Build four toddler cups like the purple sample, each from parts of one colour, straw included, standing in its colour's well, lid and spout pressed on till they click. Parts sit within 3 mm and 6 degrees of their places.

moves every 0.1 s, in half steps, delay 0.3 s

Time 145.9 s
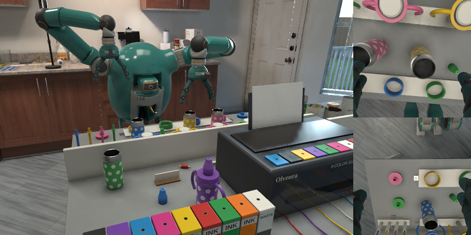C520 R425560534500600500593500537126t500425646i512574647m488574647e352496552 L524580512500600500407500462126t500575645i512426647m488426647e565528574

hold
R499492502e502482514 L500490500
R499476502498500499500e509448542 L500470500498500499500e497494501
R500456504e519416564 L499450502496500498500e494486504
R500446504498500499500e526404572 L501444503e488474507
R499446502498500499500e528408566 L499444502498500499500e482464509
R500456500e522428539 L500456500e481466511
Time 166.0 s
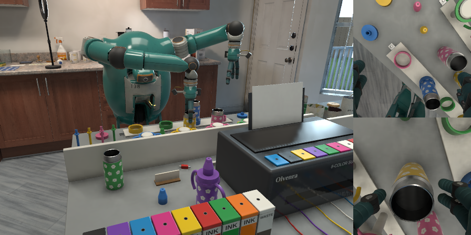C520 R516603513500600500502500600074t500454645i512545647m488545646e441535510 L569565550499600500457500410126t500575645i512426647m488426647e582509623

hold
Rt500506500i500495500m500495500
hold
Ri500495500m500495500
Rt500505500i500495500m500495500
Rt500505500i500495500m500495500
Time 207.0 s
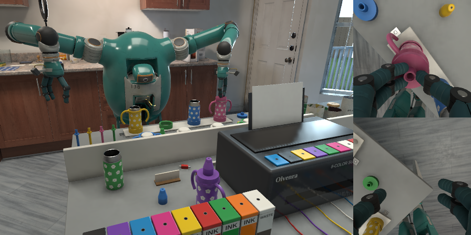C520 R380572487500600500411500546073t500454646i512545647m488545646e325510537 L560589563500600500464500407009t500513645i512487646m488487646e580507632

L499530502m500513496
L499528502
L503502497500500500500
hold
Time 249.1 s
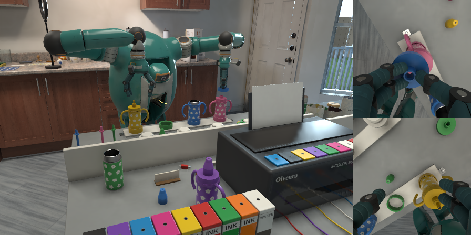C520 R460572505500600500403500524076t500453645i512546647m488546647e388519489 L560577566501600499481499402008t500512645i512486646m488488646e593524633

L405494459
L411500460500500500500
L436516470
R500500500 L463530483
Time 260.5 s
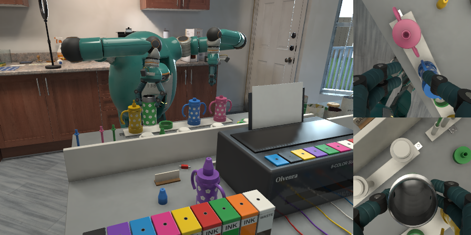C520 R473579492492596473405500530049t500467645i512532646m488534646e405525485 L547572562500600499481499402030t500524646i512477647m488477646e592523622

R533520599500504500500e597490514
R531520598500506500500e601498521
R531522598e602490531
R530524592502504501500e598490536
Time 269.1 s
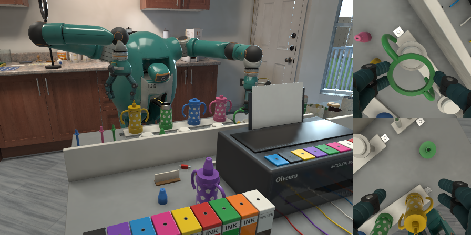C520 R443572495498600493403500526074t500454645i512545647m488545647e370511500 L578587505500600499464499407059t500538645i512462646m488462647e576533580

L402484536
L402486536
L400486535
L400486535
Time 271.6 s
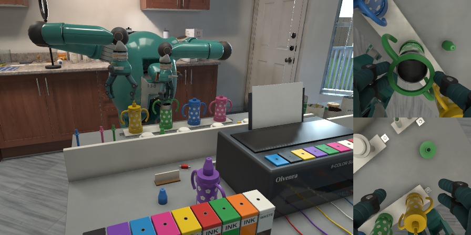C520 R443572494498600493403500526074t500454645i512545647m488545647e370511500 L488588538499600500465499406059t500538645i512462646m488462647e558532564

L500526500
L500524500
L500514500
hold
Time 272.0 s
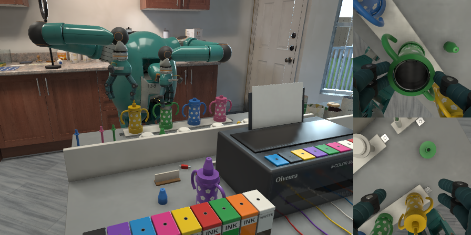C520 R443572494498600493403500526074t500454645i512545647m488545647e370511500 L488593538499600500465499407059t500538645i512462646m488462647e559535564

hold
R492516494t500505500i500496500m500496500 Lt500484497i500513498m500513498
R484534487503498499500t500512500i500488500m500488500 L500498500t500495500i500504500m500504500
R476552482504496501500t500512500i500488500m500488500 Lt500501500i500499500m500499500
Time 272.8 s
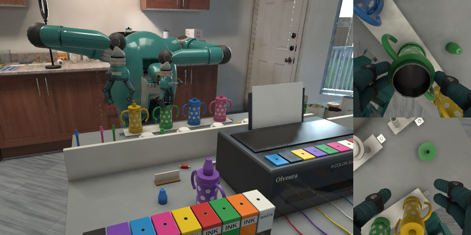C520 R440579492498600494403499525056t500463645i512536647m488536647e367513501 L488596538499600500465499407061t500539646i512461647m488461647e558537564

R468568476504496498500t500504500i500495500m500495500 L561458528500498500500t500505500m500496500
R469568475504496498500t500510498i500492499m500492499 L581470537500496500500
R471564478503496499500t500500502i500499501m500499501 L588478541500494500500
R477550485503498499500t500506499i500495499m500495499 L589482542
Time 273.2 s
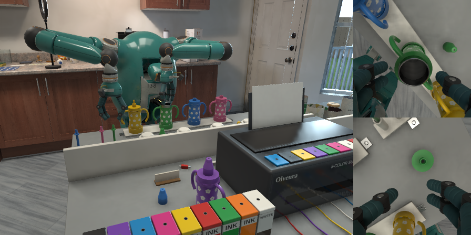C520 R433594487499600497403500522039t500472645i512528646m488528646e363516504 L490588539499600499465499407069t500544645i512457647m488457647e561532566

R483534486t500497501i500501500m500501500e497502501 L589482542501496498500
R491518492i500501500m500501500e504498498 L589482542501496498500
R498506499500498500500i500502501m500502501 L591482544501496498500
L591484544502496501500
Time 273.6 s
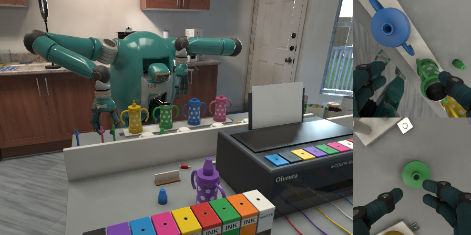C520 R426607482500600500402500520026t500479645i512522646m488522646e361519504 L509582547499600499468498405075t500547645i512454647m488455647e577529581

L589482542500494500500
L588482541501494498500e525474608
L588482541
L589482540501496498500
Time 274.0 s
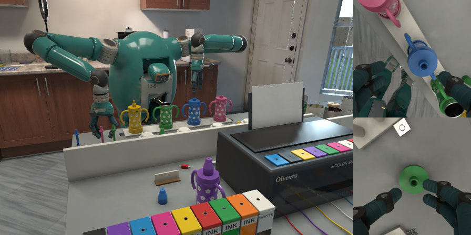C520 R425610482500600500402500519029t500476645i512523647m488523647e362519504 L529578557499600499471499404075t500547645i512454647m488455647e588526603

L586484540
L571484535501496498500
L551488524
L527494513
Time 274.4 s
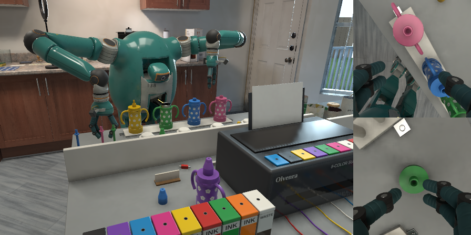C520 R425610482500600500402500519030t500476645i512523647m488523647e362519504 L546575565499600499473499404075t500547645i512454647m488455647e592520627

hold
hold
hold
R498520499
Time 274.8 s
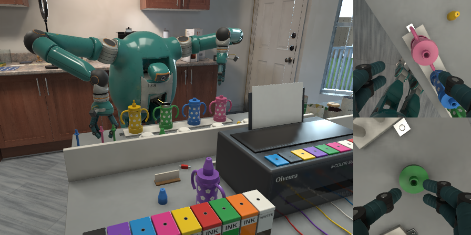C520 R425610482500600500402500519030t500476645i512523647m488523647e362519504 L560572572500600500476499403075t500547645i512454647m488455647e591517640

R498540499
R497548501
R500540500
R500524500
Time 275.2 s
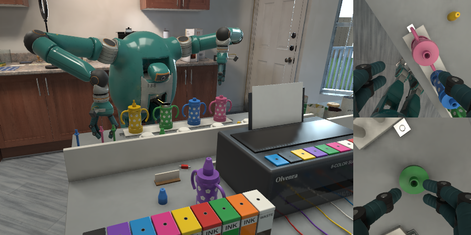C520 R425610481500600500402500519030t500476645i512523647m488523647e362520504 L560572572500600500476500403075t500547645i512454647m488455647e591517640

hold
hold
Rt500503500i500496500m500495500
Rt500504500i500495500
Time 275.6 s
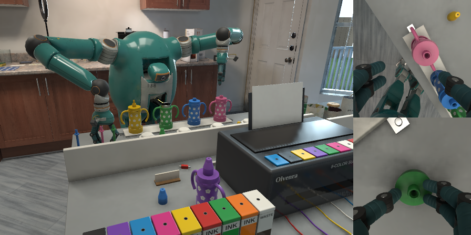C520 R425620481500600500402500519030t500476645i512523647m488523647e364524502 L560572572500600500476500403075t500547645i512454647m488455647e591517640

Rt500504500i500495500m500495500
Rt500504500i500495500m500495500
Rt500504500i500495500m500495500
Rt500504500i500495500m500495500
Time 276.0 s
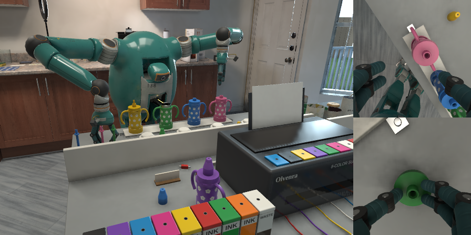C520 R425620481500600500402500519023t500479645i512520647m488519647e363524502 L560572572500600500476500403075t500547645i512454647m488455647e591517640

Rt500504501i500495500m500494500
Rt500504500i500495500m500494500
Rt500499500i500494500m500499500
Rt500505498i500497498m500496498
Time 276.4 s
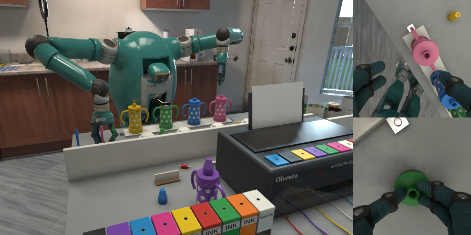C520 R425620482500600500402500519015t500483645i512515647m488515647e363524502 L560572572500600500476500403075t500547645i512454647m488455647e591517640

Rt500512495i500493496m500492496
Rt500518493i500491495m500488495
Rt500513495i500492497m500491497
Ri500491497
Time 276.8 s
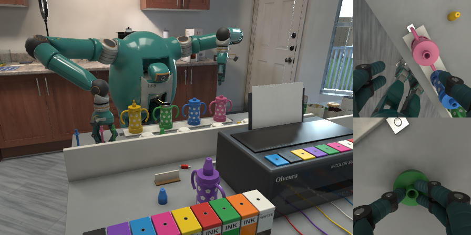C520 R425619481500600500402500519012t500483646i512511647m488513647e363524502 L560572572500600500476500403075t500547645i512454647m488455647e591517640

Rm500491496
Rt500512495i500490496m500490496
hold
R500496500t500513495i500489496
R500470500t500513494m500490496
R500438500t500514494m500489496
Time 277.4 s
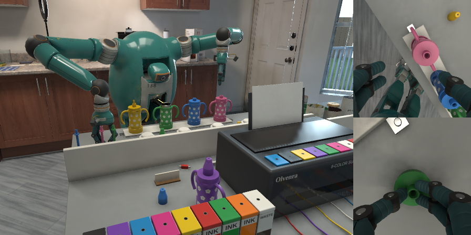C520 R425620481500600500402500519009t500485645i512512647m488512647e363524502 L560572572500600500476500403075t500547645i512454647m488455647e591517640

R500412500 L500500500
R502398504i500489495
R516396515t500515494i500488495m500488495
R532404528t500516492i500487494m500487494
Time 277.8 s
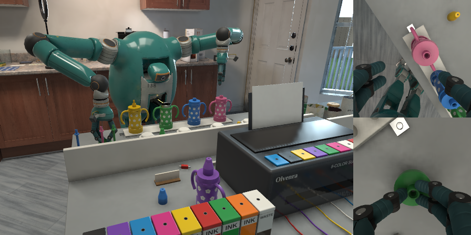C520 R425613481500600500402500519009t500486645i512512647m488512647e362520504 L560572572500600500476500403075t500547645i512454647m488455647e591517640

R553428547
R569454562
R578476571t500516493e557508454
R581486573
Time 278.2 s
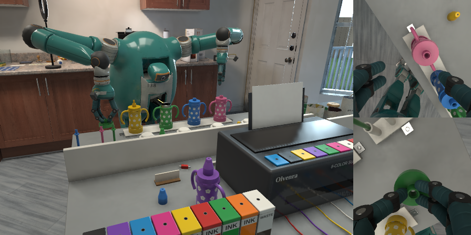C520 R427593484500600500402500519009t500486645i512512646m488512647e360513507 L560572572500600500476500403075t500547645i512454647m488455647e591517640

R583490574
R583490574
R581492573
R584492572e617508460
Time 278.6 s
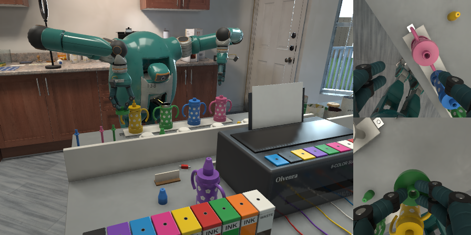C520 R445584499500600500402500519008t500486645i512512646m488511646e371515498 L560572572500600500476500403075t500547645i512454647m488455647e591518639

R584492572e627504471
R581490573e629504482
R580492575502500501500e631500493
R580492572e626496505 L500500500
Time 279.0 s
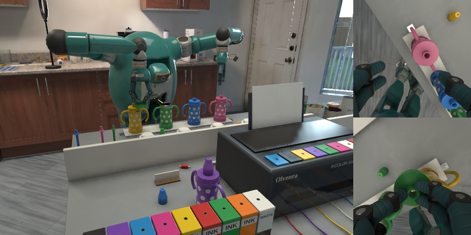C520 R463582516500600500402500519008t500486645i512512646m488511646e394518488 L560572571500600500476500403075t500547645i512454647m488455647e591517639

R568492560e602496512
R550494545
R525498524
R507500507
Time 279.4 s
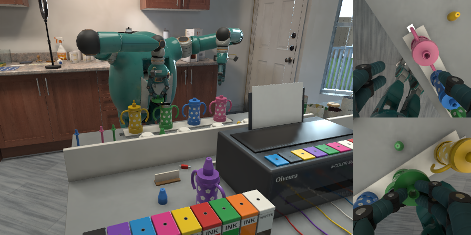C520 R481580532499600501402499519008t500486645i512512646m488511646e423518486 L560572571500600500476500403075t500547645i512454647m488455647e592518639

hold
hold
hold
hold
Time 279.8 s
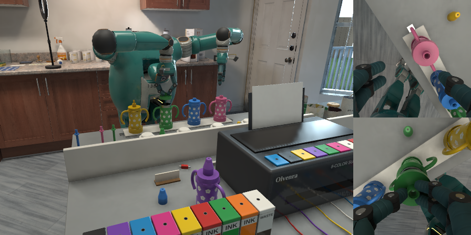C520 R488579538499600501402499519008t500486645i512512646m488511646e433518488 L560572572500600500476500403075t500547645i512454647m488455647e591518639

R501514498
R501526498
R500532500
R500528500
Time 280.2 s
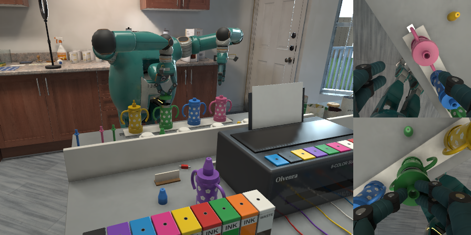C520 R488579538499600501402499519008t500486645i512512646m488511646e433518488 L560572572500600500476500403075t500547645i512454647m488455647e591518639

R500528500
R500526500
R500524500
R500520500
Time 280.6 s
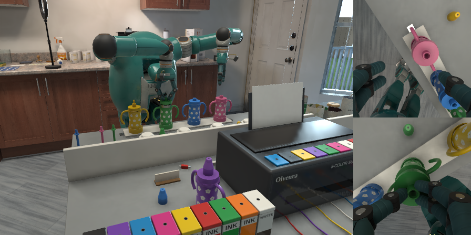C520 R488586537499600501402499519008t500486645i512512646m488511646e433522487 L560572571500600500476500403075t500547645i512454647m488455647e591518639

R500522500
R500530500
hold
hold
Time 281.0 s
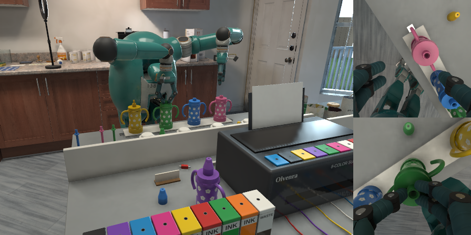C520 R488589537500600501402500519008t500486645i512512646m488511646e434524487 L560572572500600500476500403075t500547645i512454647m488455647e591517639

R500518500
R497508501
R497498501
R499488502
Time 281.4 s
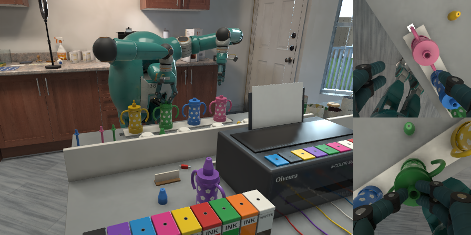C520 R488590537500600501402500519008t500487644i512513645m488512645e434525487 L560572572500600500476500403075t500547645i512454647m488455647e591518639

R500488500
hold
hold
hold
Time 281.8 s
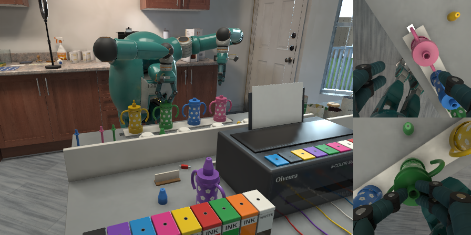C520 R488588538499600501402499519008t500486645i512512646m488512646e434524487 L560572571500600500476500403075t500547645i512454647m488455647e592518639

hold
R500504500
R500510500
hold
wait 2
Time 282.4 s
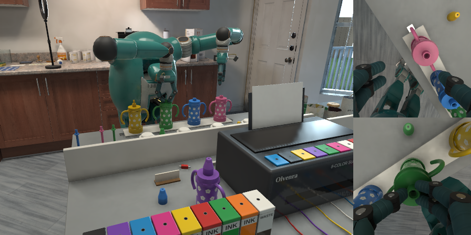C520 R488588537499600501402499519008t500486645i512512646m488512646e434524487 L560572571500600500476500403075t500547645i512454647m488455647e591518639

R500498500t500513494i500490496m500490496
Rt500505498i500496499m500496499
R500498500t500499500i500501500m500501500
R498494499t500498500i500502500m500502500
R494474491500502500500t500497500i500503500m500503500
R488458478500506500500t500496500i500504500m500504500
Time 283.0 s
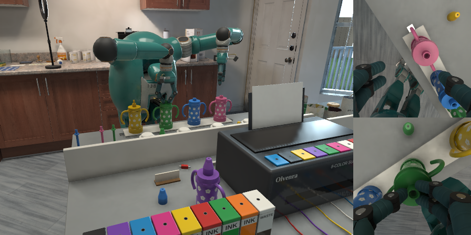C520 R488589537499600501402499519009t500486645i512512646m488512646e434524487 L560572571500600500476500403075t500547645i512454647m488455647e591518639

R470468447500510500500t500493500i500508500m500508500
R456488418500514500500
R448496405500518500500m500506500e393490494
R446498404500518500500i500503500e395488503
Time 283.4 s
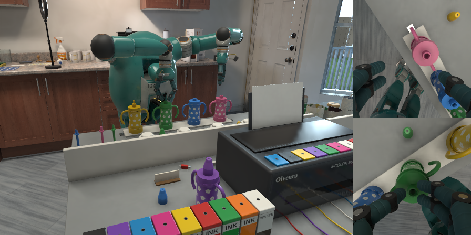C520 R487584535499600501402499521016t500482645i512515646m488515646e430521487 L560572572500600500476500403075t500547645i512454647m488455647e591518639

R448498405499518502500
R449498404499518502500
R449498404498518499500
R449498404498518499500
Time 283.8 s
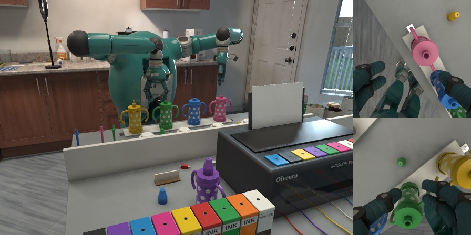C520 R476582516500600501405500533028t500477645i512522646m488522646e408519485 L560572571500600500476500403075t500547645i512454647m488455647e591517640

R449498404499518502500
R448496405499516502500
R448496405498516499500
R449496404498518499500
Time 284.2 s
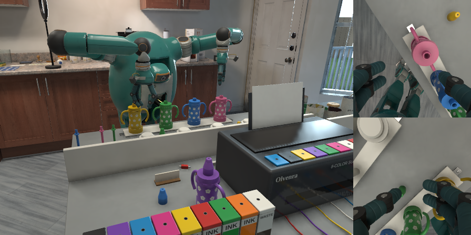C520 R465582495500600501411500545029t500476645i512523646m488523647e390518489 L560572571500600500476500403075t500547645i512454647m488455647e591518640

R450498405500518500500e479496510
R453498409500518500500e486494507
R460498423497514501500
R468498443497510501500
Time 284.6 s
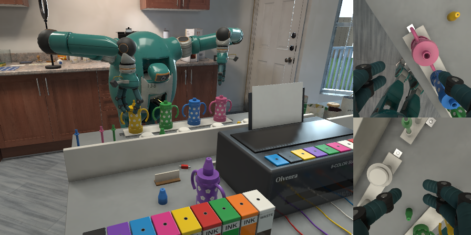C520 R453581474500600500417500556029t500476645i512523646m488523647e381518492 L560572572500600500476500403075t500547645i512454647m488455647e591517640

R482498469
hold
hold
hold
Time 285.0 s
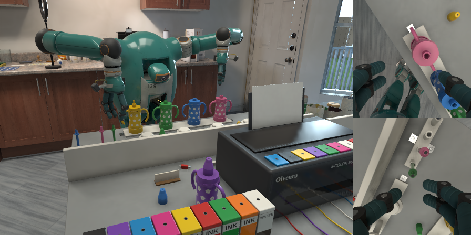C520 R444580457500600500424500565029t500476645i512523646m488523647e379518493 L560572571500600500476500403075t500547645i512454647m488455647e592518639

R499516502t500504500i500496500m500495500
R495530504500502500500
R495534504i500496500
R499530502t500503499m500497499
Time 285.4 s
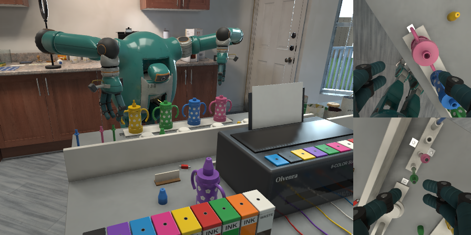C520 R443580456500600500424500565029t500476645i512523646m488523647e378518494 L560572572500600500476500403075t500547645i512454647m488455647e591518639

R502520501t500501500m500499500
Rt500505499i500496499m500496499
Rt500511496i500491497m500491497
Rt500499500i500501500m500501500
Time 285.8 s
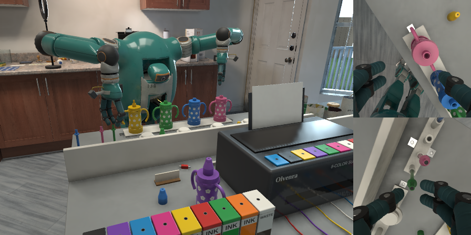C520 R442587456500600500425500566021t500480645i512519646m488518646e378520493 L560572571500600500476500403075t500547645i512454647m488455647e592518639

Rt500496501i500502501m500503501
R497500501t500493503
R496500502i500502501
Rt500499501
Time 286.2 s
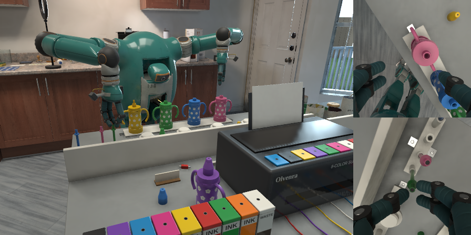C520 R442588457500600500425500566008t500488643i512514645m488513645e378520493 L560572572500600500476500403075t500547645i512454647m488455647e592518639

hold
hold
Rt500505500i500495500m500496500
hold
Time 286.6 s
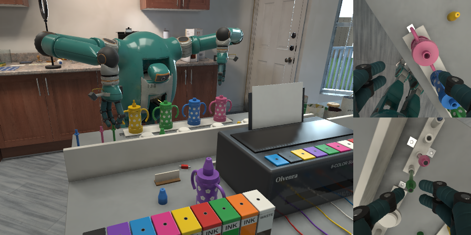C520 R442588457500600500425500566019t500481646i512518646m488517646e377520494 L560572571500600500476500403075t500547645i512454647m488455647e592518639

Rt500505500m500496500
Rt500505500i500495500m500496500
Rt500505500i500495500m500496500
Rt500505500i500495500m500496500
Rt500505500i500495500m500495500
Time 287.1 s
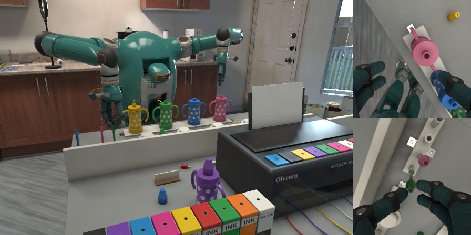C520 R442588457500600500425500566010t500486646i512513646m488514646e377520494 L560572571500600500476500403075t500547645i512454647m488455647e592518639

Rt500501500i500499500
Rm500495500
Rt500503499i500497499m500499500
Rt500507497i500495498m500498499
